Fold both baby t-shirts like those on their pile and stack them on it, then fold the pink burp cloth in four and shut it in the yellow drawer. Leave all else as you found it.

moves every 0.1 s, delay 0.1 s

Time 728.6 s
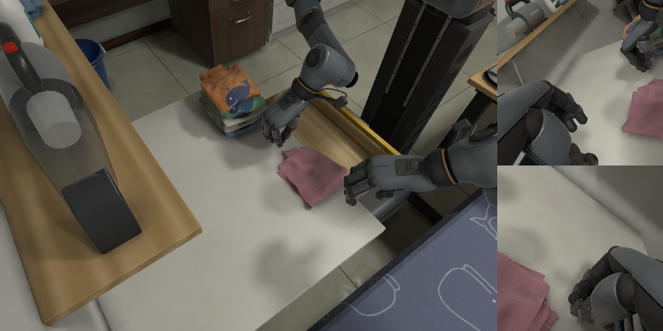C555 R523680390500600500410500456000t516542623i524553625m506552625r487551621e543637491 L560650332483598504597518484040t516482624i526425625m506425625r485424621e673582342

R504500492501501499500t500488500i501509499m500508500r499507499
R504500493501501498500t500495501i500504500m500504500r500504500
R505500492t500492501i501507500m500507500r499507500
R505502492501500498500t500496500m500504500
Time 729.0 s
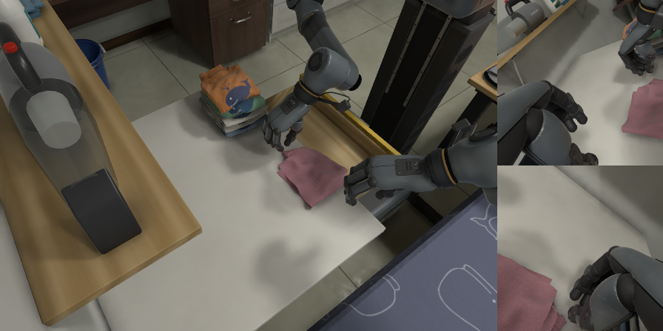C555 R525680386502600501410502457008t516534623i525559625m506558625r486557621e544637487 L560650332483598504597518484040t516482624i526425625m506425625r485424621e673582342

R505503492501500498500t501492500i501508500m500509500r499509500
R504504492501500498500t501499500i500502500m500502500r500502500
R504507493501500498500t500495500i500505500m500506500r499506500
R503509494t500492500i501508500m500508500r499508500
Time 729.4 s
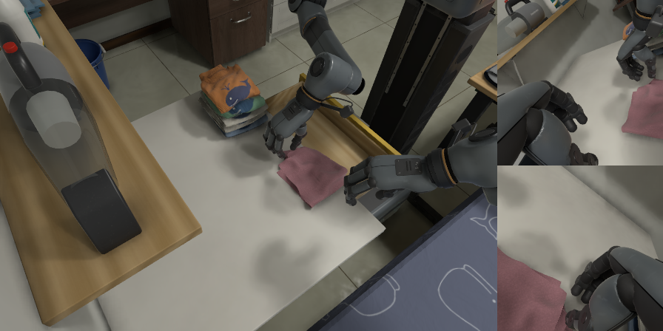C555 R527681383505600502410505457020t517529624i525565625m506565625r486565621e545637483 L560650332483598504597518484040t516482624i526425625m506425625r485424621e673582342

R502511497500500499500
R501512499
R501514500
R500514500
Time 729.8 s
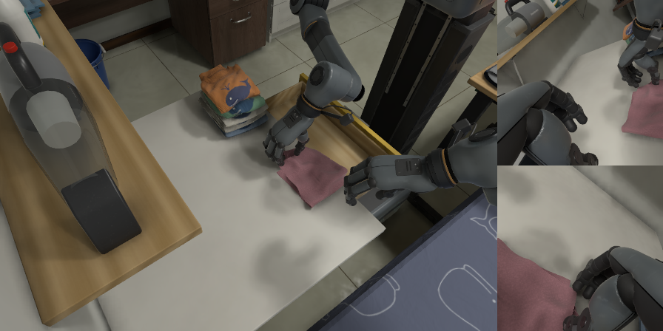C555 R528686381506600503410507457035t517521624i526573625m506573625r485573621e546637482 L560650332483598504597518484040t516482624i526425625m506425625r485424621e673582342

hold
R500502500
hold
hold
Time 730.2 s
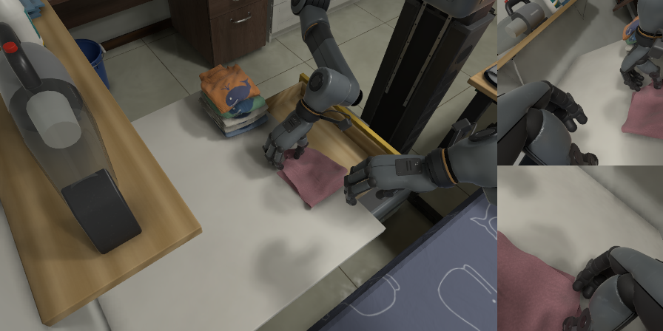C555 R528689381506600503410507457036t517521624i526573625m506573625r485573621e546637481 L560650332483598503597518484040t516482624i526425625m506425625r485424621e673582342

R501503500
R500504500
R500505501i500501500
hold
R501504501
hold
Rt500503500i500499500m500497500r500498500
Rt501506499i500498500m500498499r501494500
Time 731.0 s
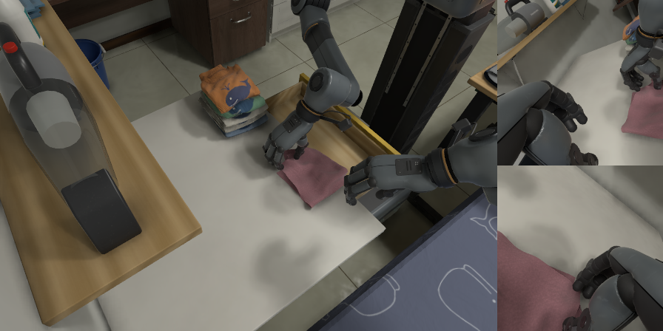C555 R528689381506600502410506457036t517520624i526572624m506573625r485573621e546637481 L560650333483598503597518484040t516482624i526425625m506425625r485424621e673582342

Rt501513498i500494499m500496499
Rt501517496i499491498m500496498
Rt501515496i499491498m500495499r500498500
Rt501512497i499492499m500495500r500497500
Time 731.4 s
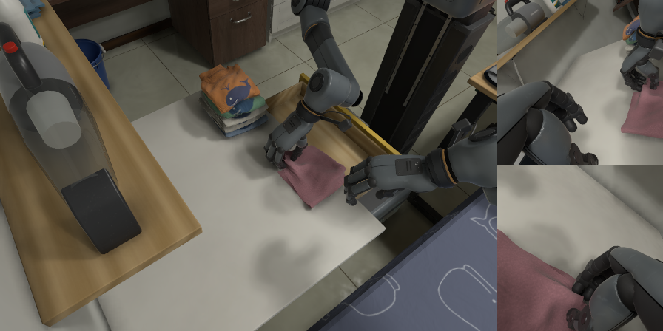C555 R528690381506600502410506457017t517534621i525566623m506568623r486567621e546637481 L560650332483598504597518484040t516482624i526425625m506425625r485424621e673582342

Rt501506499i500495500m500497500r500497500
R500501501t501508498i499493499m500496500r500496500
Rr500496500
Rt501508497i499492498m500496499
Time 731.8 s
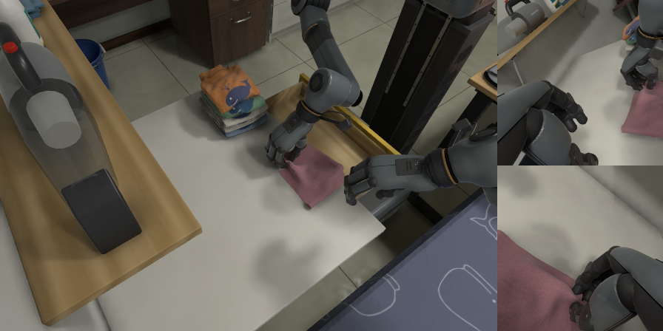C555 R528689381506600502410507457008t518539620i525563623m506564623r486564621e546637481 L560650332483598503597518484040t516482624i526425625m506425625r485424621e673582342

Rt501507498m500496499r500497500
Rt501507498i499493498
Rt502508498m500497500r500498500
Ri499492498r500498500
Rt502508497m500496499r500498500
Rt502509497i499491498r500498500
Rm500496499r500498500
